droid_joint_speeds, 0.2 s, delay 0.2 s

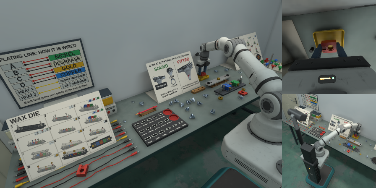R joints 30 65 45 0 69 -23, 702 -367 54, 0 0 -100, -12 -99 0, 48. Torso joints 466. Base. Camera -67 761 670, 72 -44 -53, -57 -82 -9

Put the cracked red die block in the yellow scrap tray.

[0.01, 0.02, 0.07, 0.00, -0.08, -0.03, 0.62, 0.000, 0.000, 0.000, 0.00]
